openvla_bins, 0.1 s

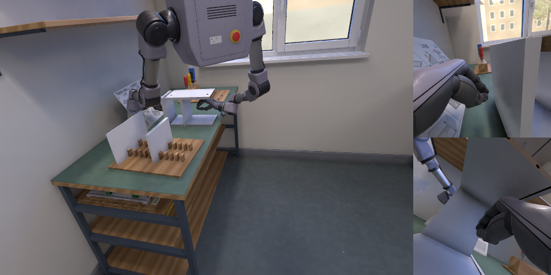R -54 -200 1517, -86 34 39, -47 -83 -31, 0, tips 15 41 123, 21 52 125, 5 50 125, -11 51 122, -29 53 110. L -301 -197 1545, 67 46 59, -1 80 -60, 0, tips 14 -38 124, 20 -48 125, 5 -50 124, -11 -51 122, -37 -88 109. Base. Camera 1417, -11 -88 -47

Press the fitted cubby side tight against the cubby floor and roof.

124 128 125 131 127 128 0 128 129 128 128 127 128 128 128 128 128 128 128 128 128 128 128 128 128 128 128 128 0 128 128 128 128 128 128 128 128 128 128 128 128 128 128 128 128 128 128
